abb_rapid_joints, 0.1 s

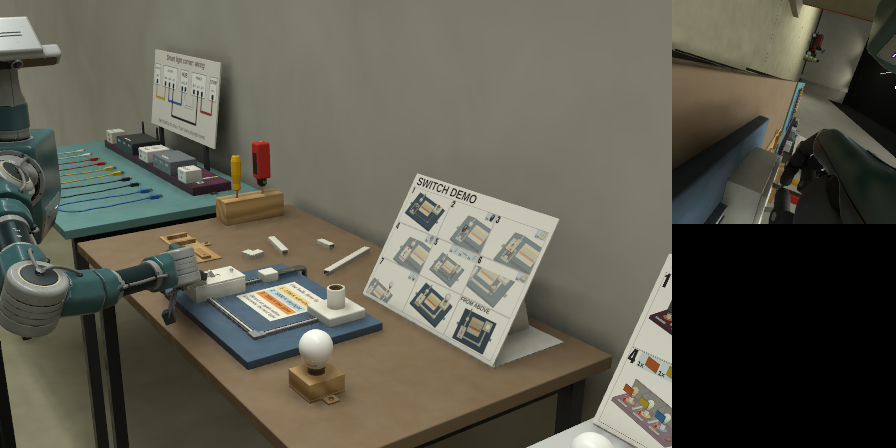R joints 49 66 -69 119 137 -42 -153, 414 -36 51, 54 73 -42, -80 60 1, 0, tips 18 36 106, 19 55 108, 6 44 68, -10 41 60, -21 40 54. Torso joints 627. Base. Camera 532 -1692 688, 11 95 -31, 99 -12 -1
MoveAbsJ [48.8,66.1,-68.7,118.9,137.3,-42.3,-153.4], vmax, fine, tool0;
g_MoveTo 0.0;
Set_thumb [18.1,35.9,106.0];
Set_index [19.2,54.8,107.9];
Set_middle [6.3,43.6,67.8];
Set_ring [-9.7,40.7,60.1];
Set_little [-21.4,40.4,54.3];
Set_torso [626.6];
Set_base [0.0,0.0,0.0];

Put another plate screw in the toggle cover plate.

MoveAbsJ [48.4,66.1,-68.8,118.9,137.3,-42.2,-153.7], vmax, fine, tool0;
Set_thumb [17.6,37.5,105.3];
Set_index [19.6,52.0,106.3];
Set_middle [6.3,43.6,67.9];
Set_ring [-9.8,40.9,60.1];
Set_little [-21.0,40.4,54.3];
